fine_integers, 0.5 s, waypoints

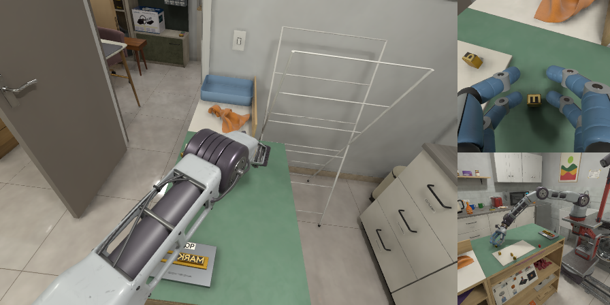R 1065 -235 43, 71 32 -62, 41 -91 1, 31, tips 18 -24 146, 18 23 147, -18 24 146, -18 -24 147. Base. Camera 298 -204 730, 74 0 -68, 9 -99 10
106479,-23451,4268,-26176,-5713,-12643,3114,1842,-2366,14649,1842,2349,14659,-1842,2406,14649,-1842,-2361,14660,0,0,0

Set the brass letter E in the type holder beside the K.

106480,-23450,3868,-26176,-5713,-12649,1286,1842,-1381,14646,1842,1404,14660,-1842,1461,14649,-1842,-1415,14661,2,4,0
